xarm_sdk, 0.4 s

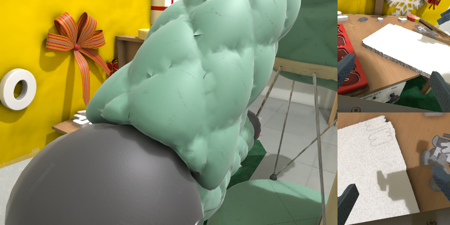R 512 -203 523, 50 37 -78, 59 -81 0, 110. L 307 123 516, 83 -48 -28, -50 -86 0, 110. Camera -75 787 827, 56 -75 -36, -79 -61 5
right.set_servo_cartesian([511.8, -203.0, 523.4, -179.9, -38.3, 36.3])
right.set_gripper_position(850)
left.set_servo_cartesian([306.6, 122.7, 515.9, 179.6, -74.0, -29.9])
left.set_gripper_position(850)

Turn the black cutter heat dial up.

right.set_servo_cartesian([512.1, -193.6, 521.6, -179.8, -36.1, 36.3])
left.set_servo_cartesian([301.1, 120.6, 506.9, 180.3, -74.4, -29.5])
left.set_gripper_position(804)
